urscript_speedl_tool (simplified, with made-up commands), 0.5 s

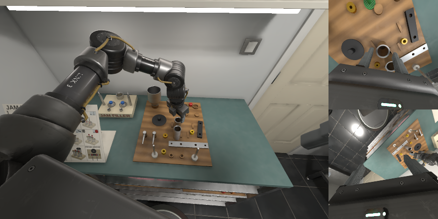R 249 160 55, -11 98 16, -83 -18 54, 110. L 78 531 447, 13 98 11, 66 0 -75, 54. Base. Head 21 46. Camera 648, 0 72 69, 100 0 0

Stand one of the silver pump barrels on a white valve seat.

right: speedl(in_tool([0.000, 0.000, 0.000, 0.00, 0.00, 0.00]), a=5)
right: rq_move(0)
left: speedl(in_tool([-0.008, 0.001, 0.055, 0.00, 0.00, 0.00]), a=5)
left: rq_move(131)
set_base([0.000, 0.000, 0.000])
set_head([0.00, 0.00])
